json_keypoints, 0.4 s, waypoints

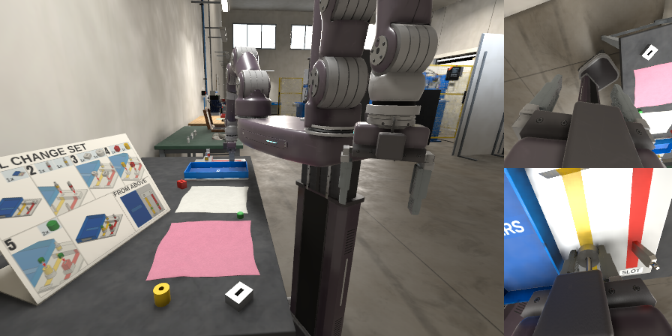R -45 -610 867, 0 -1 -100, -42 -91 1, 39. L 140 372 1070, 1 1 -100, 64 -77 0, 94. Base. Camera 501 594 1236, -47 -83 -29, -87 49 1
{"right": {"points": [-44.8, -609.0, 986.8, -32.1, -583.1, 866.6, -57.2, -636.8, 867.0]}, "left": {"points": [139.3, 371.1, 1189.9, 176.5, 328.4, 1069.8, 103.6, 416.0, 1070.1]}, "base": [0.0, 0.0, 0.000]}

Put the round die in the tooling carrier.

{"right": {"points": [-44.1, -608.9, 986.9, -28.8, -577.2, 866.6, -59.5, -642.8, 867.2]}, "left": {"points": [139.3, 371.4, 1189.9, 176.5, 328.5, 1069.8, 103.6, 416.1, 1070.0]}, "base": [-0.1, 0.1, 0.000]}
